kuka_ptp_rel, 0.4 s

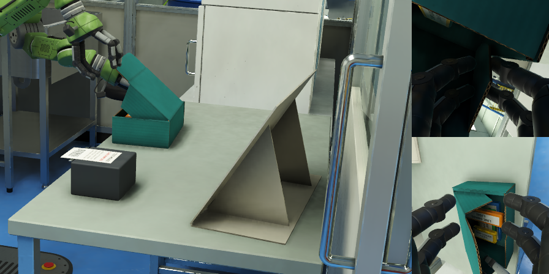R joints -11 -46 61 112 136 118 -30, 430 -148 1008, 51 3 -86, -86 1 -51, 50, tips 19 -34 146, 18 33 146, -18 33 146, -18 -33 146. L joints -40 -21 2 114 102 66 162, 481 99 910, 91 18 -37, -32 88 -34, 12, tips 19 16 147, 18 -13 146, -18 -14 147, -18 11 146. Torso joints 755. Base. Camera 1011 -1759 1342, -18 94 -29, 98 20 6

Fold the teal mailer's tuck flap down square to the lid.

R: PTP_REL {A1 -18.82, A2 5.01, A3 1.82, A4 -6.63, A5 -12.42, A6 5.11, A7 10.04}
R: GRIP(51.1)
L: GRIP(11.1)
L: SET_middle({middle_x 1.0, middle_y -1.0, middle_z 0.4})
